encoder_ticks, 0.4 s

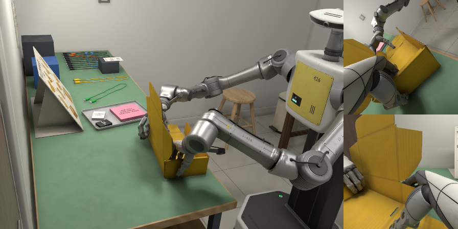R joints 43 40 -36 95 65 -39 40, 749 -93 835, 2 71 -70, 95 21 24, 96, tips 10 -2 134, 25 110 135, 7 110 135, -11 111 131. L joints 57 36 -33 80 86 -79 -59, 743 138 826, 22 -5 -97, 9 100 -3, 28, tips 15 -30 133, 25 -75 135, 7 -74 134, -11 -72 131. Torso joints 588. Base. Camera 1107 1010 1510, -31 -84 -44, -95 32 7
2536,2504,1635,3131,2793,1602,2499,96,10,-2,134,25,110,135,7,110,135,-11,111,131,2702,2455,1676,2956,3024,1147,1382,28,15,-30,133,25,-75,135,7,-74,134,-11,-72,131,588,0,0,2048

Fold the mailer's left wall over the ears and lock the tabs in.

2530,2500,1633,3127,2789,1617,2480,98,10,-5,134,26,111,136,7,110,135,-11,111,131,2693,2455,1701,2929,3064,1146,1334,7,13,-42,131,24,-65,133,7,-68,134,-11,-69,131,588,0,0,2048
